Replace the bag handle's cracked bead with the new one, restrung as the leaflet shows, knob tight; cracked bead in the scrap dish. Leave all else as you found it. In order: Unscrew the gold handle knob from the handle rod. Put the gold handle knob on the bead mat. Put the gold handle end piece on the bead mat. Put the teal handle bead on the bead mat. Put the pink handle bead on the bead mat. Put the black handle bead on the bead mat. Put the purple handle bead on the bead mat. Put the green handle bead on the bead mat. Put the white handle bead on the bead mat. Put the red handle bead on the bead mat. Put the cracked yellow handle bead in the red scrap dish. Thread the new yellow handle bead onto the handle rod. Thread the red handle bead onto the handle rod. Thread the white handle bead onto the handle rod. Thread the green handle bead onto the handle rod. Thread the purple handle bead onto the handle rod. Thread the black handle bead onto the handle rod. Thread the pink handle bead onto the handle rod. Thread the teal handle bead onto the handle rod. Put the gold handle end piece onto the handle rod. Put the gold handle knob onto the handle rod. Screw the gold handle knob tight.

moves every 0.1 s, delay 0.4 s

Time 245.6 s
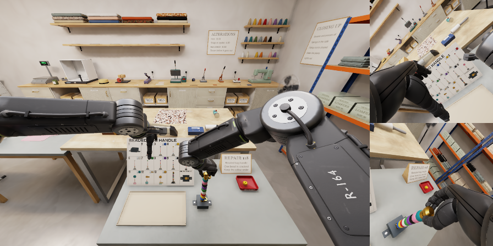C531 R522622341500600500592500540019t512523604i520553605m505555605r492536547l482535543e553532304 L467579338500600500502500400081t513510603i518411604m503410605r489410602l476412586e400524281

R500500497500430501500t500496500i500506500m500505500r500500501l500500501e576524490
R500500497500429501500r500499503l500499503e586539485
R501499498501429501500t500498500l501498504e584550479
R502499499502430501500i499501500r500498505l501499504e572541474
R503499499502431501500r500500503l500500503e553528475
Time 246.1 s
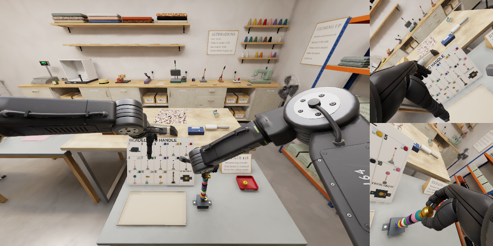C531 R522621341500600499549501587025t512520604i521557605m505558606r492536547l482535543e564529302 L467579338500600500502500400081t513510603i518411604m503410605r489410602l476412586e400524281

R502499499501433501500r500500503l500500502
R501498500501439502500r500500502e512495490
R500497503502447503500l500500501e509507495
R499496504502453503500r500500502l500500501
R500498503501451502500r500500501
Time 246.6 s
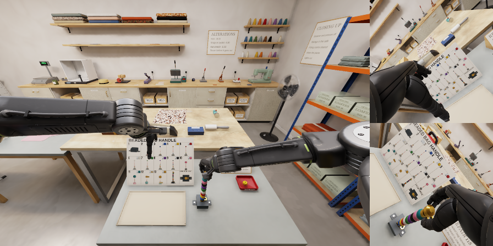C531 R522622340502600498455503589032t512517604i520561605m505562606r492534553l482533548e593543294 L467579338500600500502500400081t513510603i518411604m503410605r489410602l476412586e399524281

R500498500500443502500
R500499498499435502500
R499498498499430503500e471535522
R498498498499428503500
R498498498499428502500e447508530
